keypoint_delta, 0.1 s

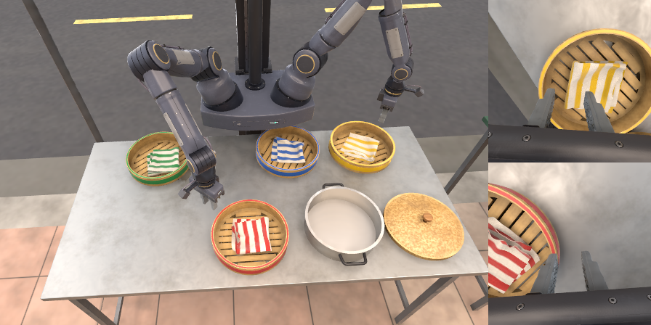R -141 940 628, 1 100 -1, -80 1 61, 31. L 544 893 1006, 0 100 0, -47 0 -88, 38. Base. Camera 1796, -2 76 65, 100 2 0

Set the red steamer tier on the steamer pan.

R521511491502500505497499499 L500500500 B500500500
